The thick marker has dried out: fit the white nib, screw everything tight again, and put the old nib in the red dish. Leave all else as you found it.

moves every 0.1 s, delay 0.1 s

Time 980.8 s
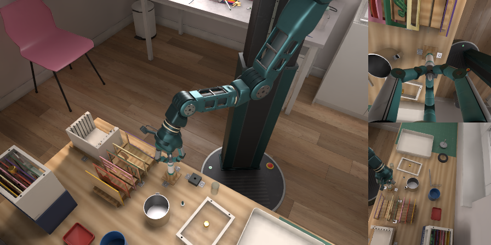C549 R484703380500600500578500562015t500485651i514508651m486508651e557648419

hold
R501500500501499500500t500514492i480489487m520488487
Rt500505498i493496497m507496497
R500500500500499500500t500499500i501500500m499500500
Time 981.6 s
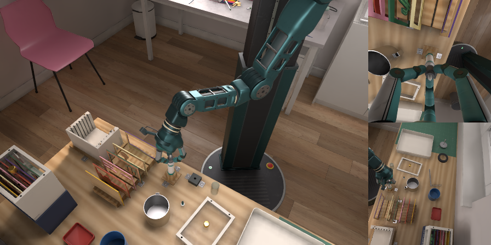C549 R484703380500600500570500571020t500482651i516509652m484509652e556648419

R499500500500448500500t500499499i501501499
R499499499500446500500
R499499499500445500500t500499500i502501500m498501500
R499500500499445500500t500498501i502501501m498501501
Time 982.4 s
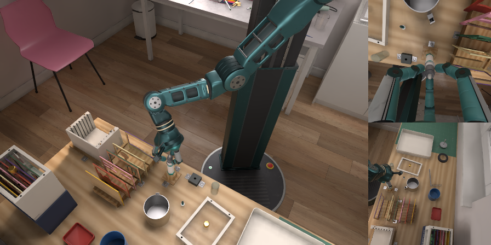C549 R484703380499600500429499571027t500478652i519511652m481511652e533633414

hold
hold
hold
Rt500505500i497498500m504497500
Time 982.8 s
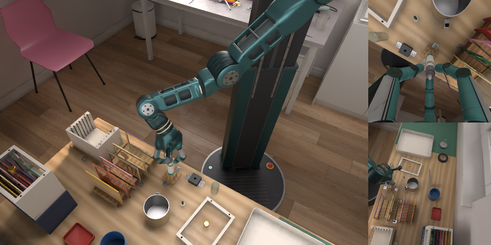C549 R484703380500600500412500548029t500477652i519511652m480512653e528627410

hold
R500500500500501500500t500505500m505497500
R500500500500502500500t500503500i496498500
R500500500500502500500t500506498i492496497m509495496
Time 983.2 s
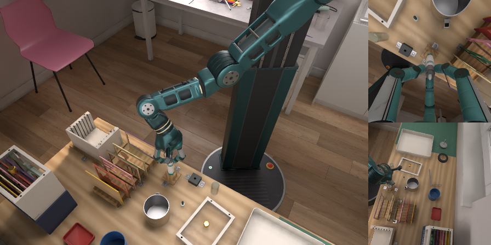C549 R484703380500600500413500549021t500482652i517510652m484509653e528627411

R500500500500504500500t500513493i483490490m518490489
R500500501500518500500t500517490i479488486m523487485
R500500501501534500500t500514492i482490488m518489488
R501500500500545500500i483490490
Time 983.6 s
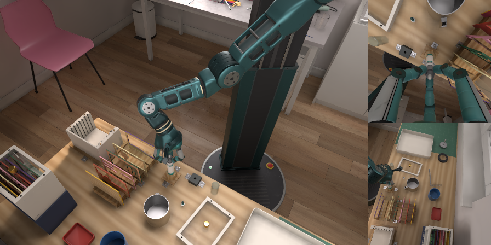C549 R483703380500600500420500560016t500484651i515508651m486508652e530629412

R501500500500551500500t500515492i481489488m520488487
R501500501500554500500t500517491i479488486m522487485
R501500500500555501500
R501501500500555501500
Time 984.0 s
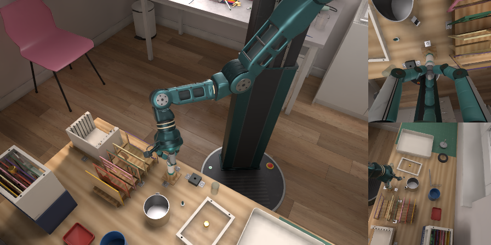C549 R483703380501600501480500598015t500485651i514508651m486508651e542640418

R501501500500554500500
R501501500500554500500
R500500500500551501500
R500500499500532501500
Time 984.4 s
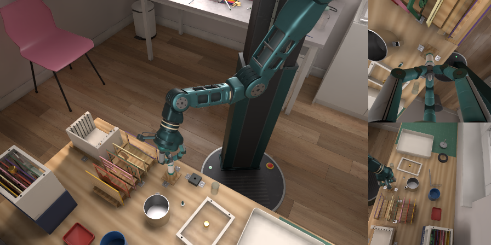C549 R484703380501600500558499582015t500485651i514508651m486508651e554647419

hold
hold
R500500501501500500500
hold
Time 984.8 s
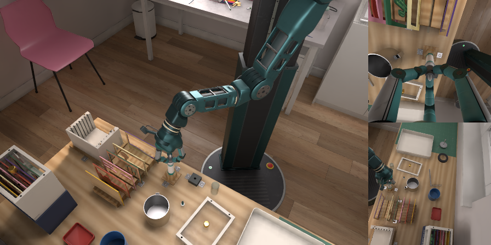C549 R484703380500600499578500562015t500485651i514508651m486508651e557648419

hold
Rt500513494i484490491m517490490
R500500500500499500500t500504498i494497497m506496497
Rt500499500i501500500m499500500
R500500500500496500500t500499500
